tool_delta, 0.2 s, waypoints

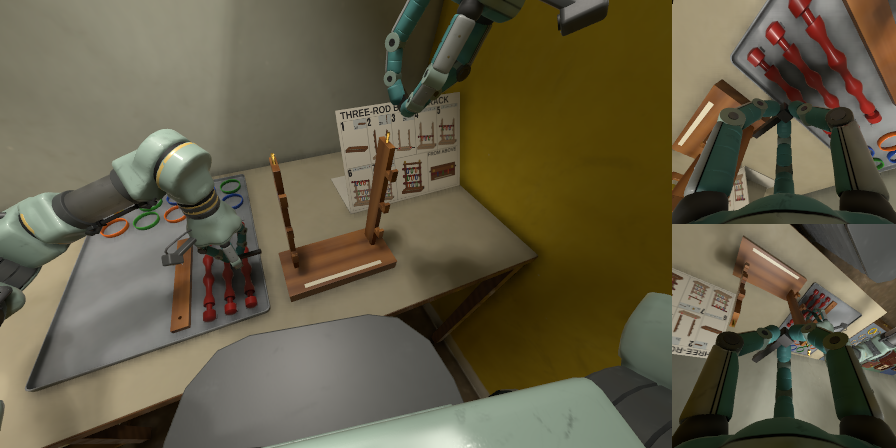R 89 114 303, -29 96 5, -89 -25 -37, 13, tips 0 -14 146, 13 7 146, -12 7 146. L -217 439 297, 5 100 1, -99 5 -11, 13, tips 0 15 146, 13 -7 146, -12 -7 146. Base. Head -10 48. Camera 551, 1 74 67, 100 -1 0

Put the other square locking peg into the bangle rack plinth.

R500489499499500500488t500509496i487495493m515492491 L498492499499500500487t499491495i490506495m513509492 B500499499
